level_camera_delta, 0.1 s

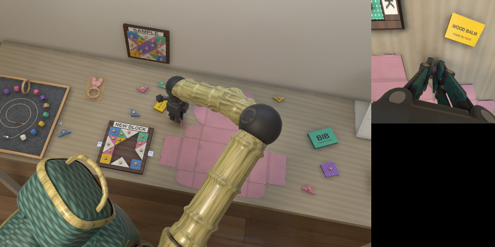R 5 1412 785, 0 100 0, 48 0 88, 10. Base. Camera 2251, 3 88 47, 100 -3 0

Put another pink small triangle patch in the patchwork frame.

R479464484500488500496 B500500500
